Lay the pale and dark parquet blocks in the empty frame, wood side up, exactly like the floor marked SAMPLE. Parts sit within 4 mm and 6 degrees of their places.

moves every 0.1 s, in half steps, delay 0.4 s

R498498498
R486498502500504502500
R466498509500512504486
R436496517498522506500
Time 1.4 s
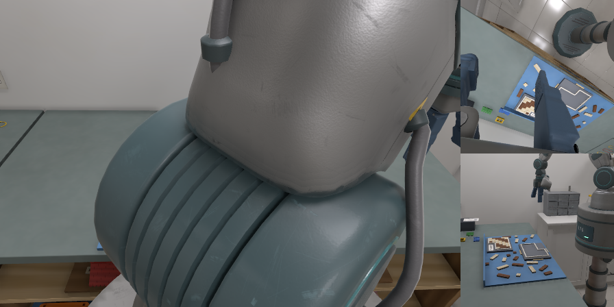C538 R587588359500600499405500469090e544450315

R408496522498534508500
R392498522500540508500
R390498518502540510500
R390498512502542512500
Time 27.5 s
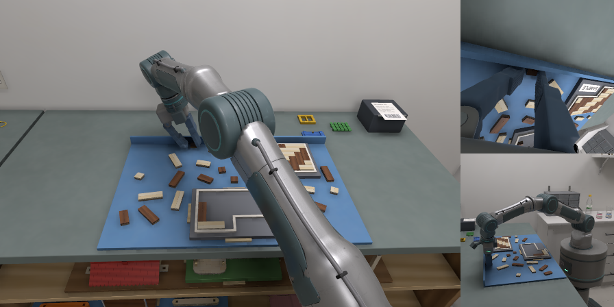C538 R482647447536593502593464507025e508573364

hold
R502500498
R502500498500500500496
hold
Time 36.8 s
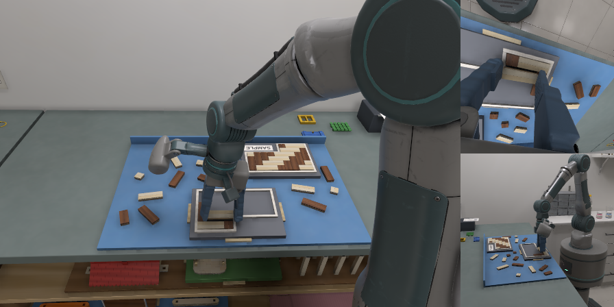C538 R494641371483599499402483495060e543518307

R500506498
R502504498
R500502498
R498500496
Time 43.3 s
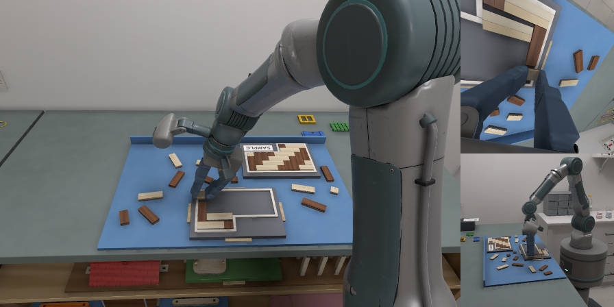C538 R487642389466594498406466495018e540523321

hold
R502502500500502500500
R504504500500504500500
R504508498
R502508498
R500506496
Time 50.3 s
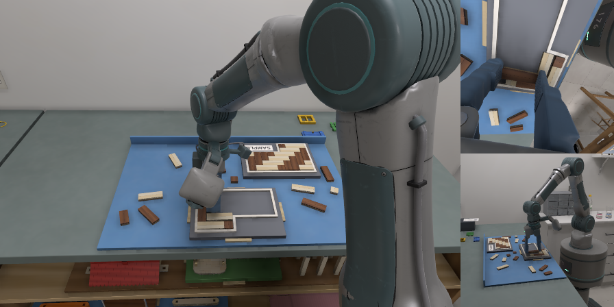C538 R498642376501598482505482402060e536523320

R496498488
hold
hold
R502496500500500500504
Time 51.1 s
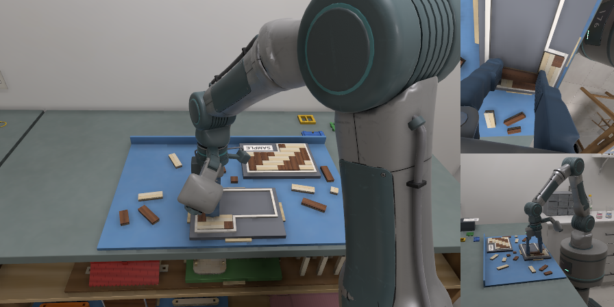C538 R497643375502598482505482402060e536523319

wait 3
R502486498
R498476500500502500500
R484476506500516500500
R464486513500532500500
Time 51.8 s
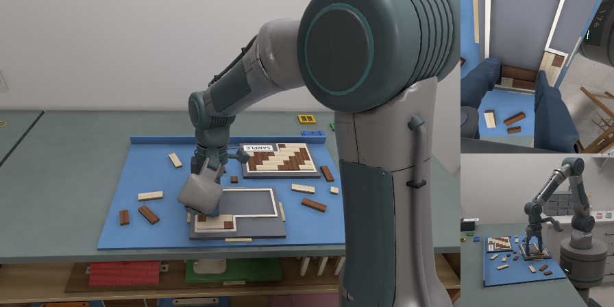C538 R497643374502598482505482402064e536523319

R442494521500550500500
R426496527502562500500
R420496529502568502500
R422498527500568502500
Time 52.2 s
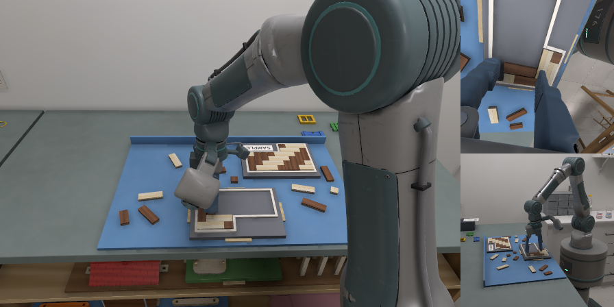C538 R494640375500598482497482402064e535523319

R422498527500568502500
R420498529502568502500
R420496529502568502500
R422498529502568502500
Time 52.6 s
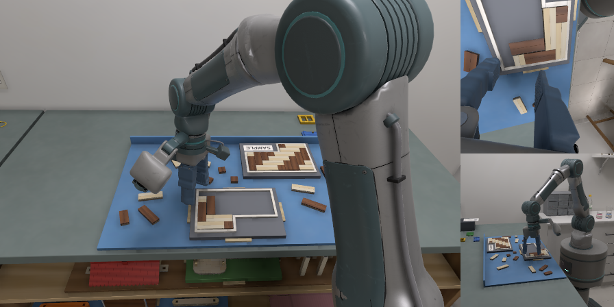C538 R479639381493599484453483413064e529527324

R430504525502560502500
R444510521502550502500
R462512515502536502500
R476512510502522502500
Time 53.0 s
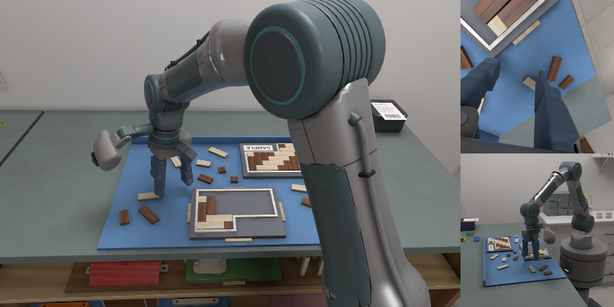C538 R461639388487599490417484447064e521531328

R490506502500510502500
R498500500
hold
hold
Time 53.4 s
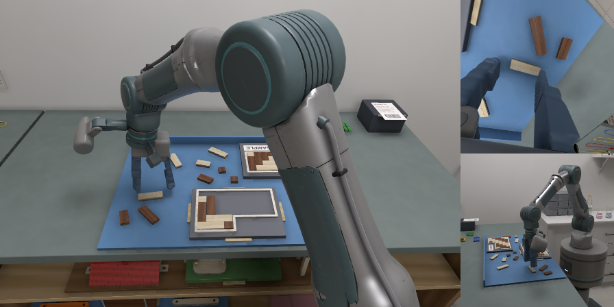C538 R450642392485599495404484476064e517534330

R502506498
R502516498502500500500
R502520498
R502516498
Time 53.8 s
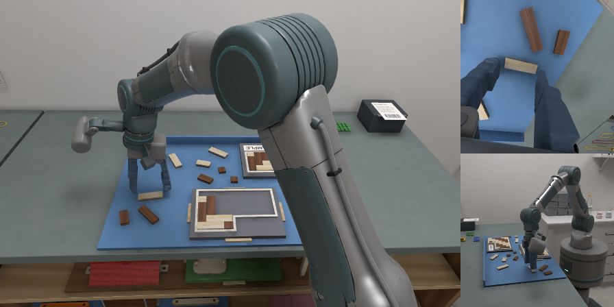C538 R449643392484599496403483480064e516535331

R500510500
R502506500
R502500498
hold
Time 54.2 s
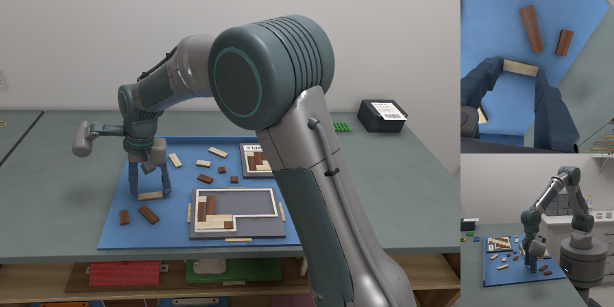C538 R449647392484599497403484480064e515536332

R502496498500500500494
hold
hold
hold
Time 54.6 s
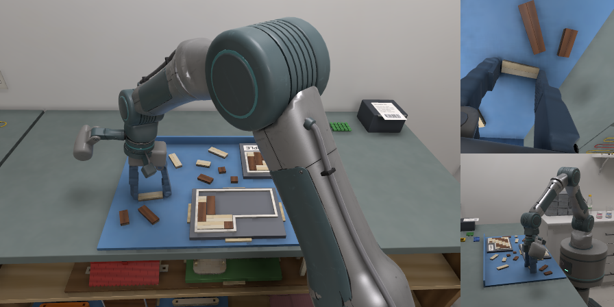C538 R448648392484599497403484480064e514536332

hold
hold
R502486500
R506472498
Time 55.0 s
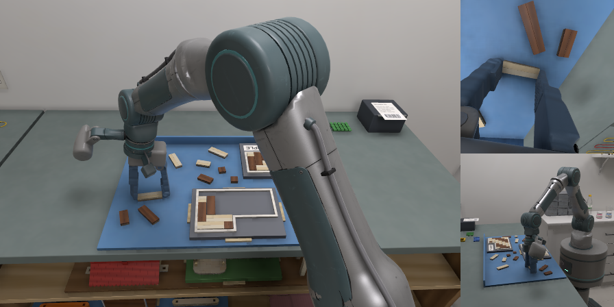C538 R448648392484599497403484480060e514537332

R526462492500502500500
R550462487500504500500
R578472479500508502500
R596484474500508500500
R604492472500508500500
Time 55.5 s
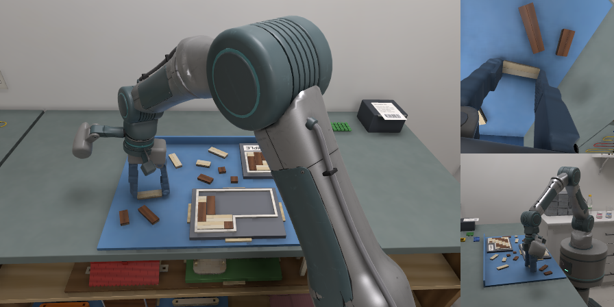C538 R449645392484599497403484480060e517534330

R604496474500508500500
R606498474498510498500
R604498474498510498500
R592502476500508498500
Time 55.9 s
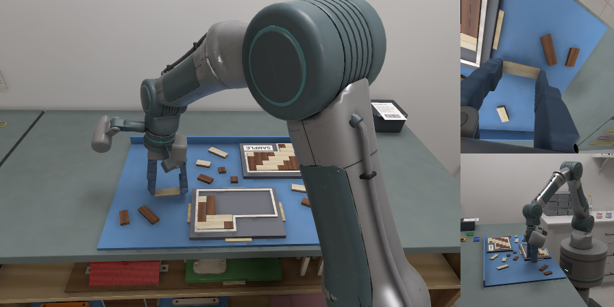C538 R464640388483599497403483484060e526528325

R576504479500506498500
R554506485500504498500
R534506491
R516504494
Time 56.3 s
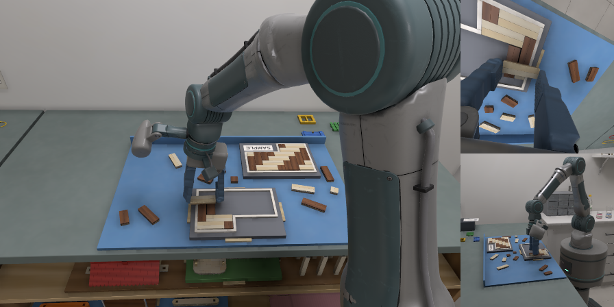C538 R488640382482598498402482492060e540521314

hold
hold
R502500498
R502504498
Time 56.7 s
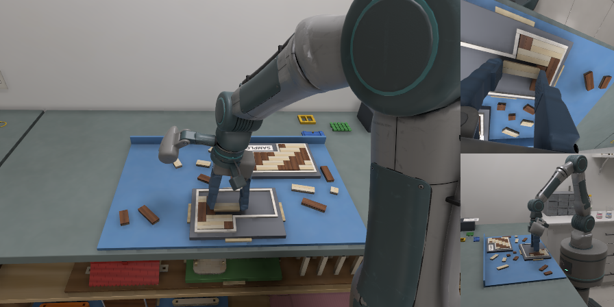C538 R499641379483598499402483494060e543520312

R502508500
R500510498
R498506496
R496502496500500500504
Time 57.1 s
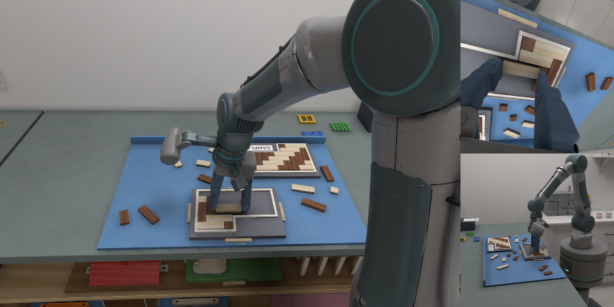C538 R499642379483599499402483494060e543520312

hold
hold
hold
hold
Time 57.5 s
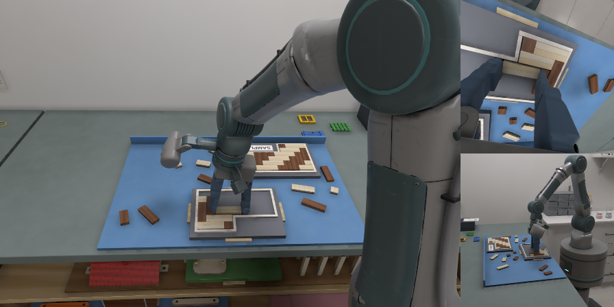C538 R498644379483599499402483494060e542520313

R500498498
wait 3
R502486498
R500474502500502500480
R492474526500506500500
R481482556500510502500
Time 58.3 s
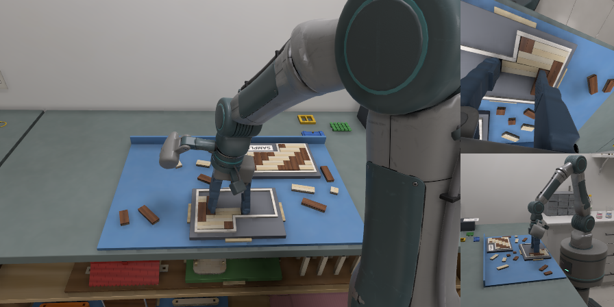C538 R498644379483599499402483494064e542520313

R470490590500514502500
R464494611500516502500
R462498621500518502500
R462500619502520504500
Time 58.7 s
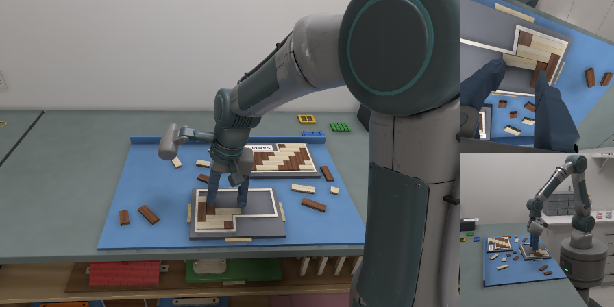C538 R496640385483599499401483498044e541521315

R466504605502518504500
R471508588502514502500
R479512562504510502500
R487514538504506502500
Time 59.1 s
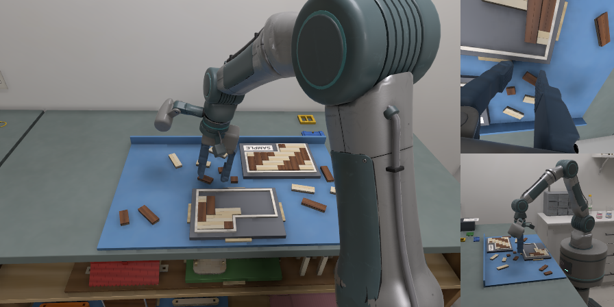C538 R489640407482598500402482510044e536527329

R498508518
R500500506
hold
hold
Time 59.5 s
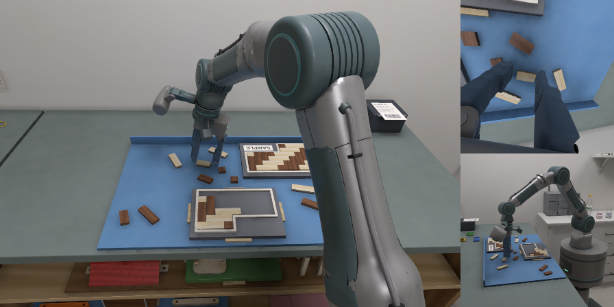C538 R483643424481598503404481519044e530537343

R500506498
R500514498
R500518498
R500516498
